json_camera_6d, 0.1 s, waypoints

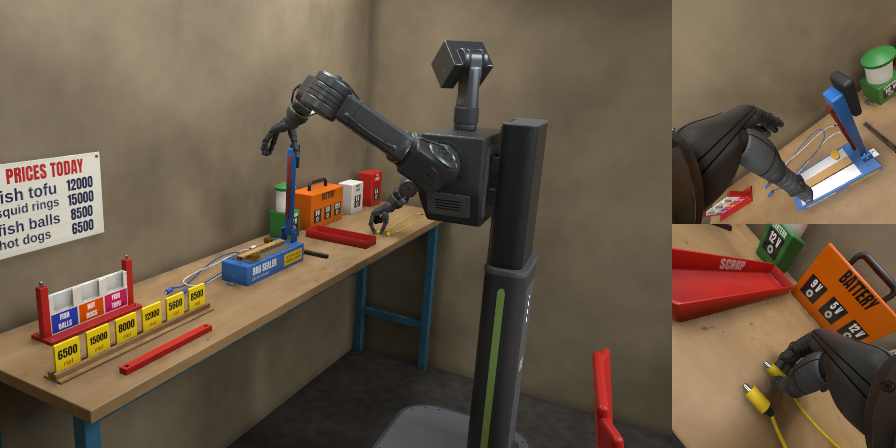R 158 27 2292, -6 98 21, -96 -11 26, 7, tips 13 30 104, 19 51 105, 7 49 105, -8 33 50, -18 33 45. L -156 -207 1802, -4 97 26, 89 15 -43, 81, tips 13 10 103, 18 -89 104, 3 -90 105, -11 -90 102, -24 -88 86. Base. Camera 627, 4 -97 -26
{"right": {"position": [0.158, 0.027, 2.292], "rotation": [-0.273, 0.187, -0.944, -0.960, -0.111, 0.256], "gripper": 0.007, "thumb": [0.013, 0.030, 0.104], "index": [0.019, 0.051, 0.105], "middle": [0.007, 0.049, 0.105], "ring": [-0.008, 0.033, 0.050], "little": [-0.018, 0.033, 0.045]}, "left": {"position": [-0.156, -0.207, 1.802], "rotation": [0.449, -0.214, 0.868, 0.893, 0.146, -0.426], "gripper": 0.081, "thumb": [0.013, 0.010, 0.103], "index": [0.018, -0.089, 0.104], "middle": [0.003, -0.090, 0.105], "ring": [-0.011, -0.090, 0.102], "little": [-0.024, -0.088, 0.086]}, "base": [0.000, 0.000, 0.000]}

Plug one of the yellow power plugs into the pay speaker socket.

{"right": {"position": [0.172, 0.007, 2.287], "rotation": [-0.273, 0.182, -0.945, -0.960, -0.106, 0.257], "gripper": 0.000, "thumb": [0.015, 0.052, 0.094], "index": [0.018, 0.041, 0.101], "middle": [0.005, 0.037, 0.099], "ring": [-0.008, 0.034, 0.048], "little": [-0.018, 0.034, 0.043]}, "left": {"position": [-0.156, -0.207, 1.802], "rotation": [0.449, -0.215, 0.867, 0.893, 0.147, -0.426], "gripper": 0.081, "thumb": [0.013, 0.010, 0.103], "index": [0.018, -0.089, 0.104], "middle": [0.003, -0.090, 0.105], "ring": [-0.011, -0.090, 0.102], "little": [-0.024, -0.088, 0.086]}, "base": [0.000, 0.000, 0.000]}
